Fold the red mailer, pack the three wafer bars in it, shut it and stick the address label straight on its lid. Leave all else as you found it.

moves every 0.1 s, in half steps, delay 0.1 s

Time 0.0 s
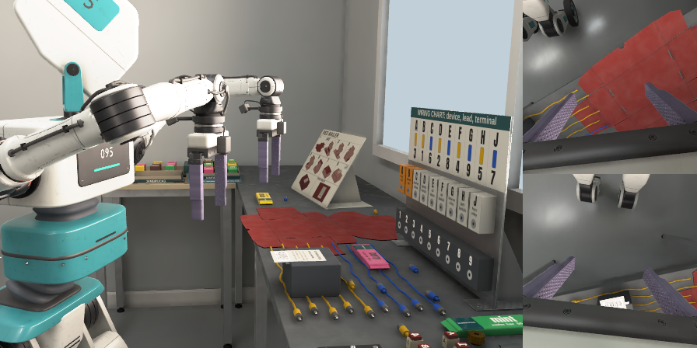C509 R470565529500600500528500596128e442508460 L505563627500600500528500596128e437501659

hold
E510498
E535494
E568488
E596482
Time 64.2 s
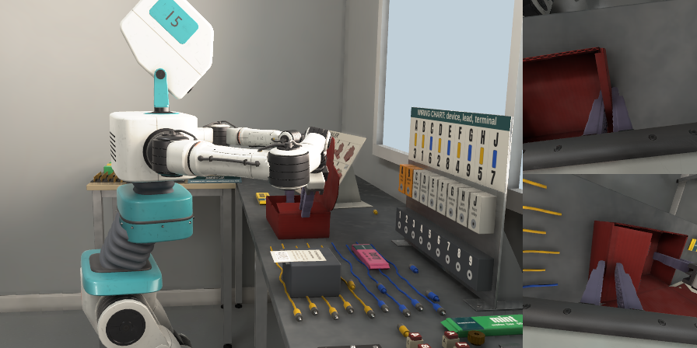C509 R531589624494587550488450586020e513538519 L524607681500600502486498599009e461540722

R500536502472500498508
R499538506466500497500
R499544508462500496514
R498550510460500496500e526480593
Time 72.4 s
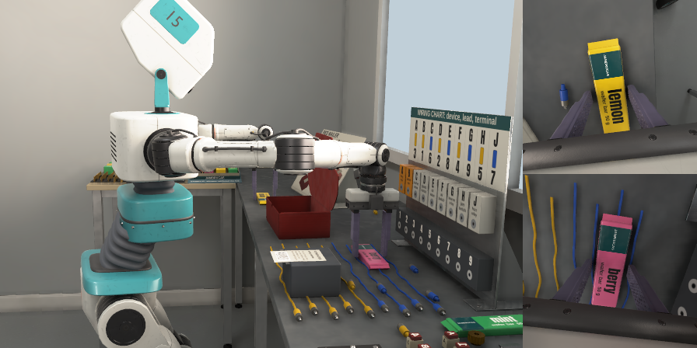C509 R570606577500600500600500508066e516532525 L503607754500600500400500491067e429540743

R500498500500500500497
R498498500 L500498500500500500497
R500500500500500500497
R500500500 L500500500500500500497
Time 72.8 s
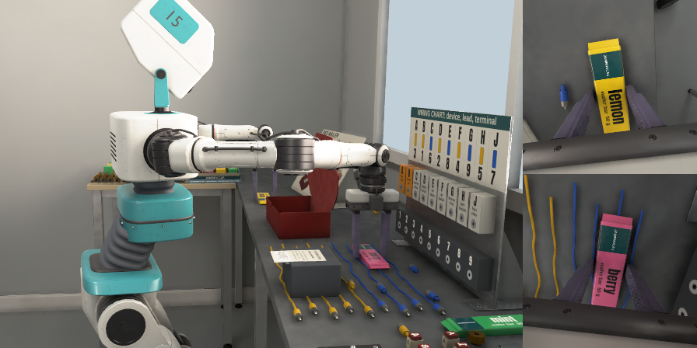C509 R570606577500600500600500509061e516532525 L503607754500600500400500491061e429540743

R500500500500500500497
L500500500500500500497
R500500500500500500497
L500500500500500500497
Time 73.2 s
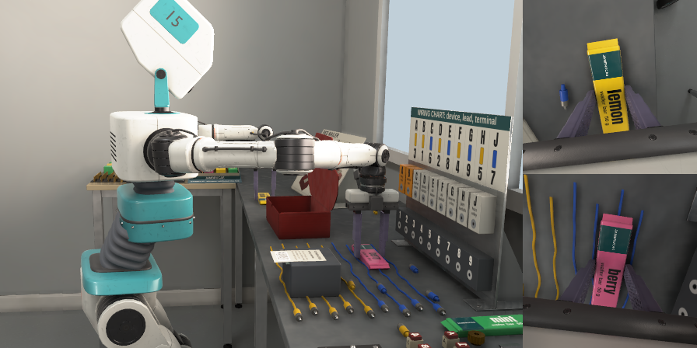C509 R570606577500600500600500508055e516532525 L503607754500600500400500491055e429540743

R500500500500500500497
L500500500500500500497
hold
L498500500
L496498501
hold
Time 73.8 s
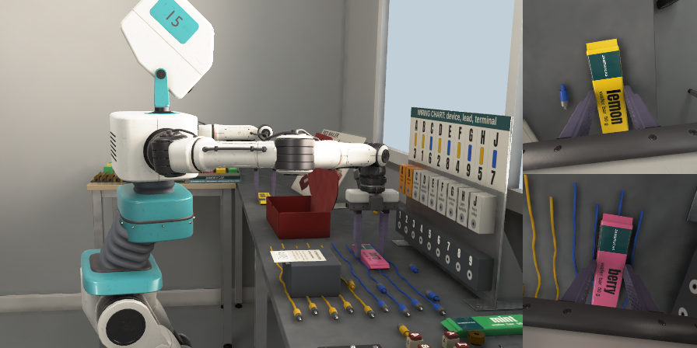C509 R570606577500600500600500508051e516532525 L503607754500600500400500491052e429540743

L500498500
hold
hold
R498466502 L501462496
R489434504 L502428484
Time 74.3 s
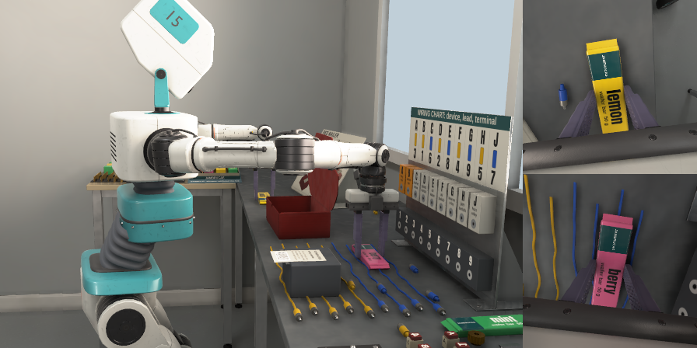C509 R570606577499600500600501508051e516532525 L503606754500600500400500491052e428540744

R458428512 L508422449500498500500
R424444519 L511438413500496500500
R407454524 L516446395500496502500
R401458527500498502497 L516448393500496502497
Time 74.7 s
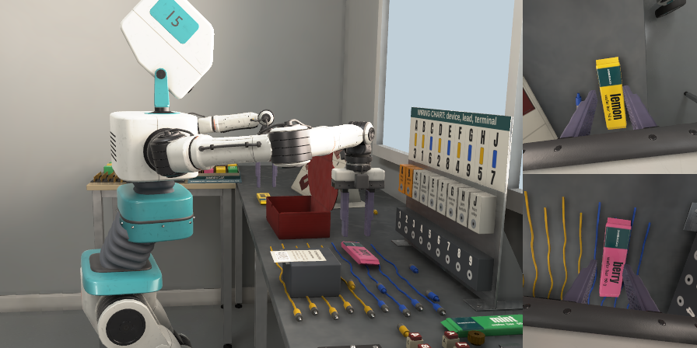C509 R559591580501600500600499508049e513527521 L505591741501600500401501489049e430535743

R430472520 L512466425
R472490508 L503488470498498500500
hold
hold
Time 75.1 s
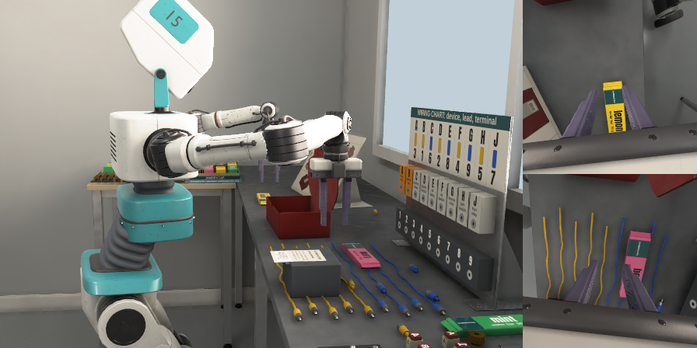C509 R547587583500600500600500509046e511525517 L507585728500600500401500487046e435532741

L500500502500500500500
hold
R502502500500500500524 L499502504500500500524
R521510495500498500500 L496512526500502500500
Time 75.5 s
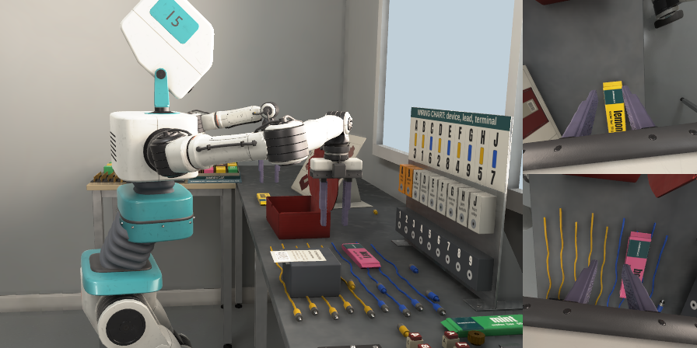C509 R547587583500600500600500509046e511525518 L507585728500600500401500487046e434532741

R544520489 L492524553500504500500
R555526486500498500500 L492532568500506500500
R555528486500496498500 L491532569500506500500
R547532487500496498500 L490534567500506500500
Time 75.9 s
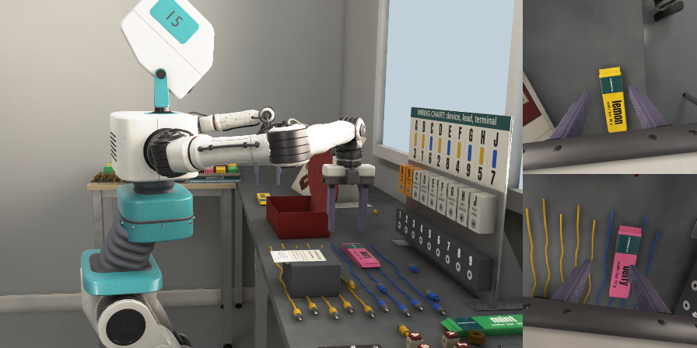C509 R556591581499600500599501511070e512527520 L505590740500600500400500491070e432534742

R536536491 L491536561500506500500
R525540494 L494542542
R515542496500500500497 L497550522502502500497
R507542497 L501552508
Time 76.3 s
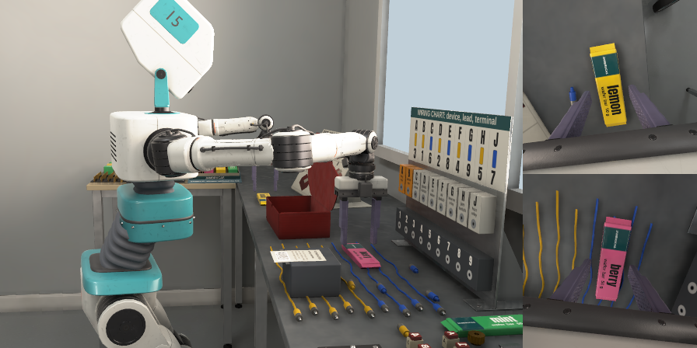C509 R563599579500600500599500512070e514530522 L504599751500600499400500494070e429537743

R502540500 L500548502
R500526500 L500530500
R500510500500498498497 L500510500500498500497
R500500500
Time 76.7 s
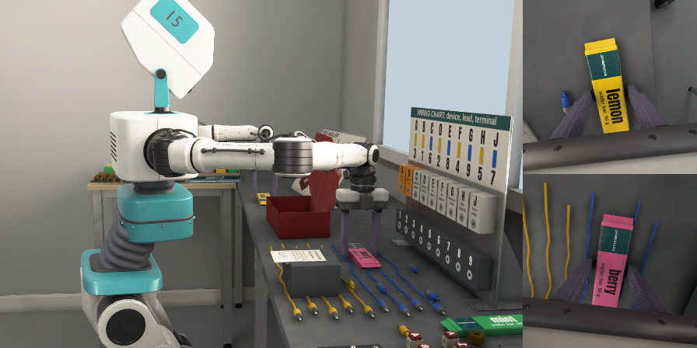C509 R564606579500600500599500513064e515533523 L503607752500600500400500494064e429541743

R500498500500500500497 L500500498500500500497
hold
R500500502500500500497 L500500500500500500497
hold
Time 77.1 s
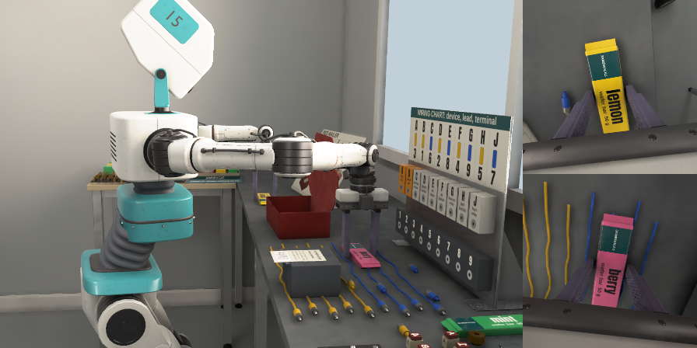C509 R564606579500600500599500513058e515533522 L504607751500600500400500494058e429541743

R500500500500500500497 L500500500500500500497
hold
R500500500500500500497 L500500500500500500497
hold
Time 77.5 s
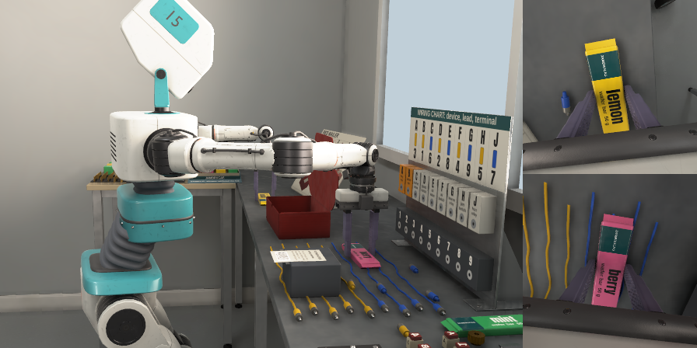C509 R564606579500600500599500513052e515533523 L504607751500600500400500494052e429541743

R500500500500500500497 L500500500500500500497
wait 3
L500500500500500500497
hold
R498498500 L500496500
R496470501 L500470498
R491436503 L501438492
R462424508 L506426462500498500500
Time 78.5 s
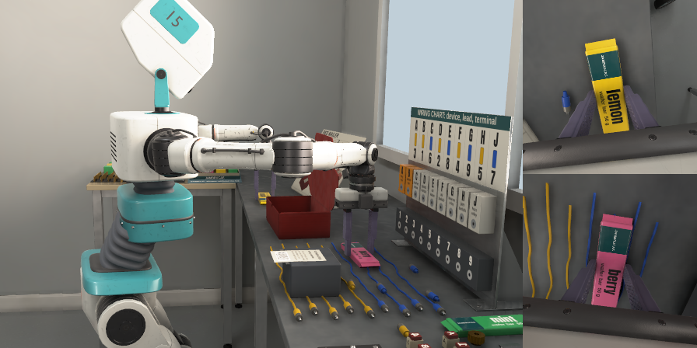C509 R564604579500600500599500513051e514532522 L504605751500600500400500494052e429540743

R425434517e482472473 L511434427500496500500
R404444522e480472473 L514442407500494500500
R397448525e483476479 L513446401500492500500
R396450531e488480486 L514448397500492500500
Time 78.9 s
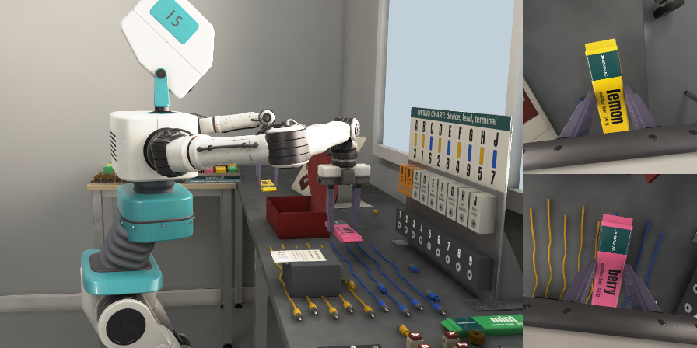C509 R550589582501600500599499513051e511526517 L506590738500600500400500491052e432535742

R401452537502500502500e496476501 L513450401500494500500
R422466563 L508466432498496500500
R447480593 L504488474
R472494613
